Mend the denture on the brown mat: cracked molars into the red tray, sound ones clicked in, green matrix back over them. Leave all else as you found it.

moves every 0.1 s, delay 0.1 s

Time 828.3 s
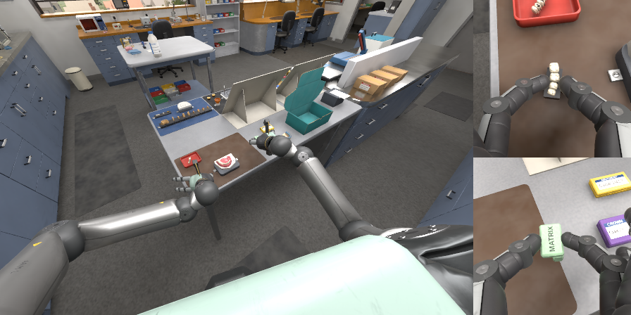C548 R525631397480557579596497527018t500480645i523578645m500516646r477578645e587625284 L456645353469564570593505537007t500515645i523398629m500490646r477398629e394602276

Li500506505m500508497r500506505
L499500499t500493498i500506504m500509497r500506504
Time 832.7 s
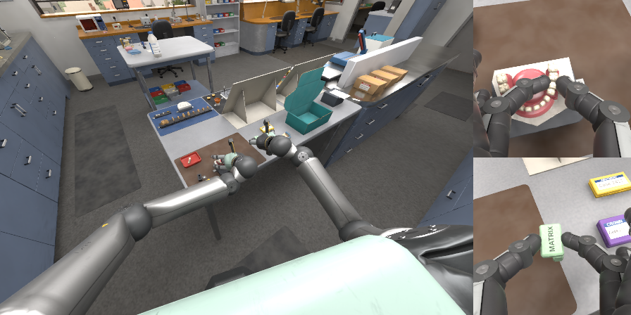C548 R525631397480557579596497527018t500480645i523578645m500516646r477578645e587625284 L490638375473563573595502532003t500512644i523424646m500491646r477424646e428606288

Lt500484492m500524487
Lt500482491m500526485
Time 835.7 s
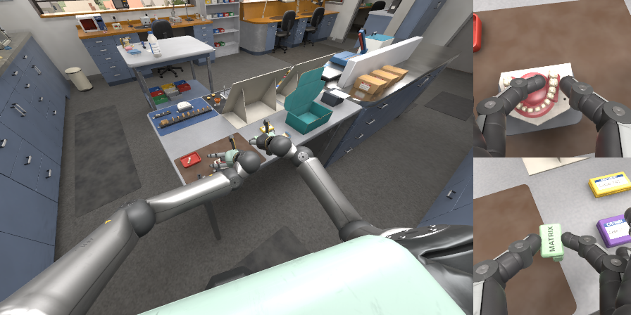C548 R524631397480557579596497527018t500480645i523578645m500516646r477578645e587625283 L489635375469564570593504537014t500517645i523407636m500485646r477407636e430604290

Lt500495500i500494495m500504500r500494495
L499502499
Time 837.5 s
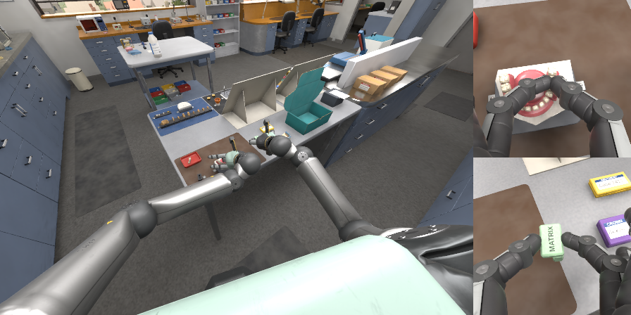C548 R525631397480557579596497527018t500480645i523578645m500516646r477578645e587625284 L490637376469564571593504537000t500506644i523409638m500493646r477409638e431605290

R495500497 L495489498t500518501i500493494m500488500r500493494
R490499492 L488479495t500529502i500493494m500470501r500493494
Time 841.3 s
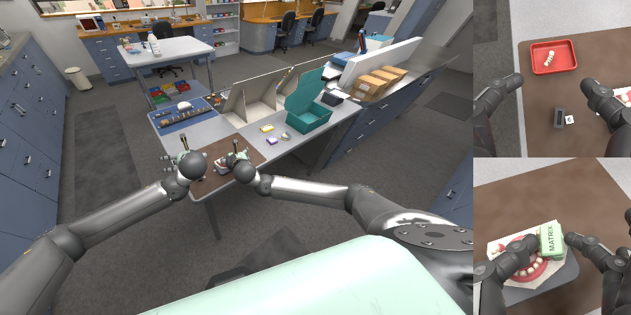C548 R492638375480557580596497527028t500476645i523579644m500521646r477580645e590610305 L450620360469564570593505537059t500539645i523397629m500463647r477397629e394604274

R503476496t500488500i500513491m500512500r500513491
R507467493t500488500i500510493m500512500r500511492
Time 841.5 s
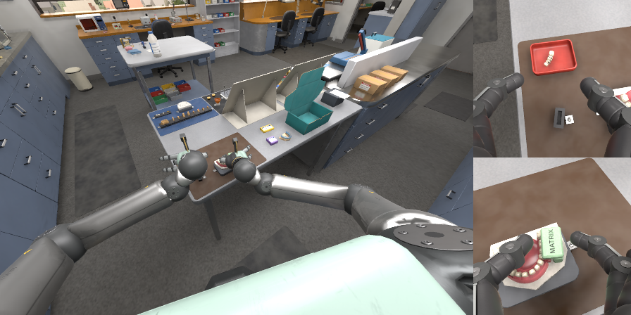C548 R492635375479557580596497527041t500469645i523589639m500528647r477590639e590610305 L450620360469564570593505537059t500539645i523397629m500463647r477397629e394604274

R515463487t500488500i500508494m500512500r500509493
R522465481t500489500i500506496m500511500
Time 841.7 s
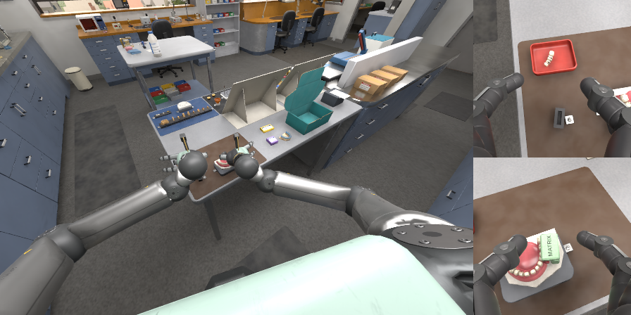C548 R494628374479557580596497527055t500463645i523596634m500535647r477597634e590611303 L450620360469564570593505537059t500539645i523397629m500463647r477397629e394604274

R523472481t500493500i500504497m500507500
R518482484r500501499e503512480
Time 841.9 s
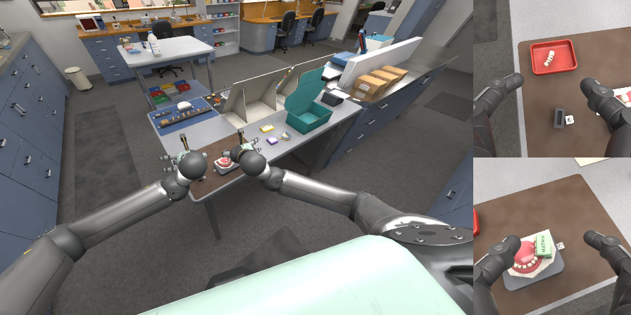C548 R499620370479557580596497527069t500456645i523600631m500542647r477602630e593613299 L450620360469564570593505537059t500539645i523397629m500463647r477397629e394604274

R510492491e500508488
R503498497e498503497
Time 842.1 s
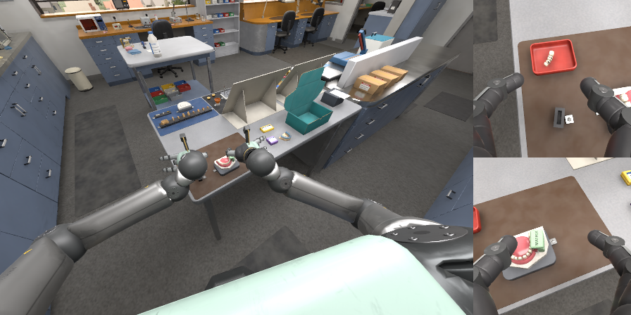C548 R503615367479557580596497527074t500453645i523603629m500545647r477601630e594616294 L450620360469564570593505537059t500539645i523397629m500463647r477397629e394604274

Rr500502498e497501501
hold
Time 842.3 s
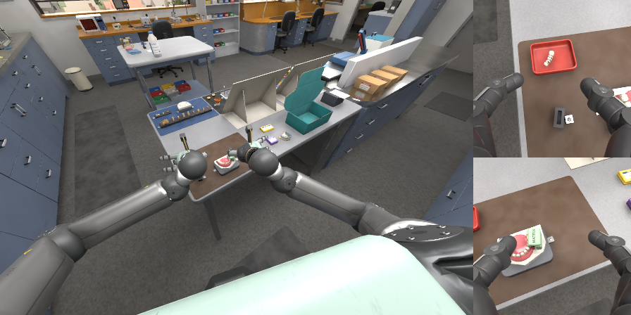C548 R504615366479557580596497527075t500453645i523603629m500546647r477601631e594616293 L450620360469564570593505537059t500539645i523397629m500463647r477397629e394604274

hold
hold
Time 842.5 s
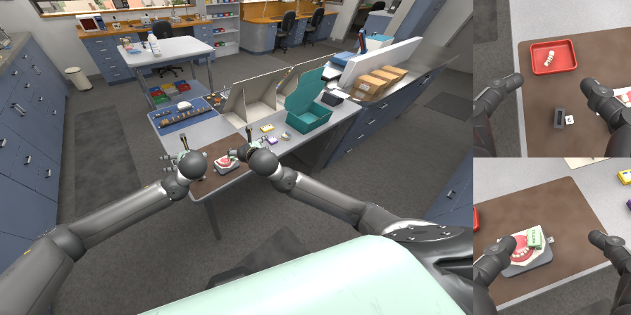C548 R504615366479557580596497527075t500453645i523603629m500546647r477601631e594616293 L450620360469564570593505537059t500539645i523397629m500463647r477397629e394604274

hold
hold
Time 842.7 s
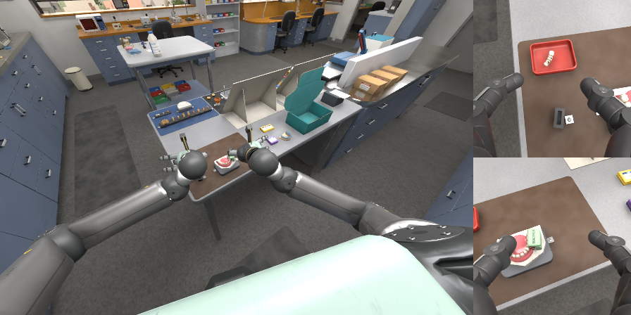C548 R504615366480557580596497527075t500453645i523603629m500546647r477601631e594616293 L450620360469564570593505537059t500539645i523397629m500463647r477397629e394604274

hold
hold
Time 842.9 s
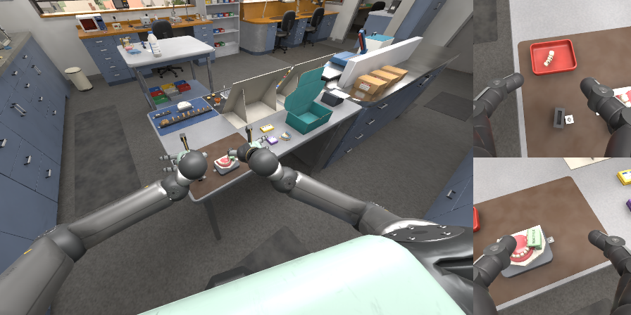C548 R504615366480557580596497527075t500453645i523603629m500546647r477601631e594616293 L450620360469564570593505537059t500539645i523397629m500463647r477397629e394604274

hold
hold
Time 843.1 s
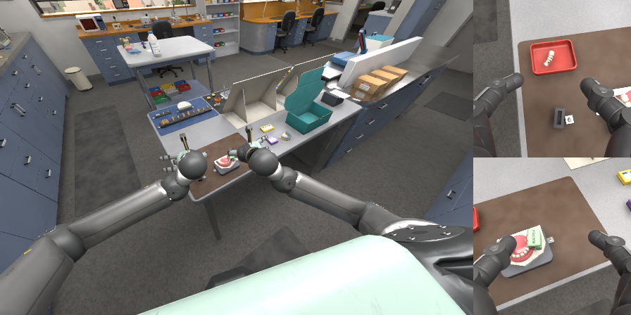C548 R504615366480557580596497527075t500453645i523603629m500546647r477601631e594616293 L450620360469564570593505537059t500539645i523397629m500463647r477397629e394604274

hold
hold
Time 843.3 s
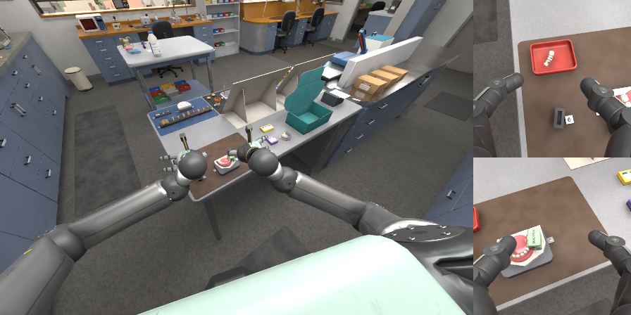C548 R504615366480557580596497527075t500453645i523603629m500546647r477601631e594616293 L450620360469564570593505537059t500539645i523397629m500463647r477397629e394604274

done
